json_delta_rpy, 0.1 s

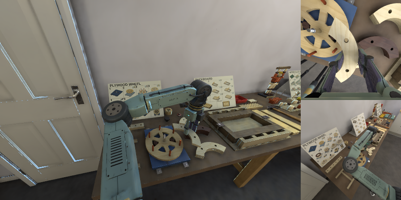R 594 -317 116, 0 0 -100, 36 -93 0, 40. Base. Camera 245 -19 535, 85 -19 -49, -21 -98 0

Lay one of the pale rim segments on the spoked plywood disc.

{"arm": {"position": {"x": 5.9, "y": 12.6, "z": -4.4}, "rotation": {"roll": 0.2, "pitch": -0.1, "yaw": -5.9}, "grip": 0.25}}
